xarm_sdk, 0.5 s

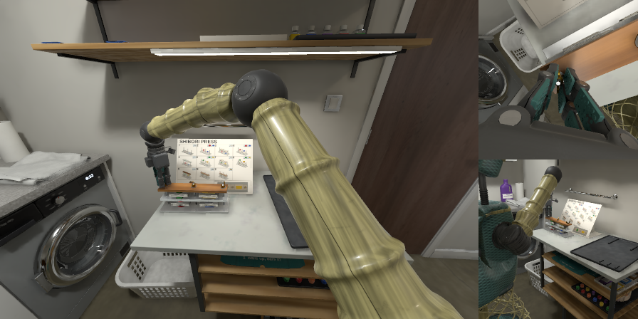R 806 210 140, 0 1 -100, -82 -57 -1, 12. Base. Camera 141 -17 539, 89 -16 -42, -18 -98 0
arm.set_servo_cartesian([806.4, 209.7, 140.1, -179.4, 0.5, -55.0])
arm.set_gripper_position(93)
base.move(0.0, 0.0, 0.0)

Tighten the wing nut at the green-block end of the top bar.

arm.set_servo_cartesian([806.8, 210.6, 137.9, -179.8, 0.0, -115.5])
arm.set_gripper_position(61)
base.move(0.0, 0.1, 0.0)
